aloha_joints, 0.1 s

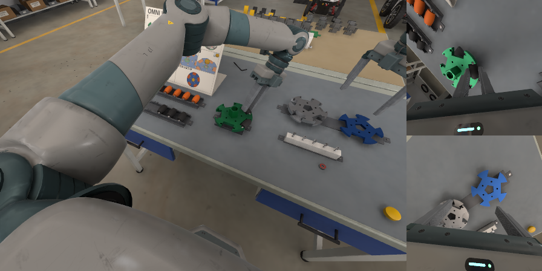R joints 101 26 -101 57 -79 90 -106, 778 -253 137, 0 0 -100, -70 -72 0, 128. L joints 97 9 -110 64 111 -100 106, 644 96 54, -33 24 -91, 73 -54 -41, 25. Torso joints 608. Base. Camera 124 33 525, 54 27 -80, 45 -89 0
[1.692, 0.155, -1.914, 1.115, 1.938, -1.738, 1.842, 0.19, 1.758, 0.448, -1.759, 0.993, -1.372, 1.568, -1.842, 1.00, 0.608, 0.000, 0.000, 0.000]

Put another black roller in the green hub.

[1.690, 0.155, -1.914, 1.116, 1.935, -1.735, 1.843, 0.00, 1.758, 0.448, -1.759, 0.994, -1.372, 1.568, -1.841, 1.00, 0.608, 0.000, 0.000, 0.000]
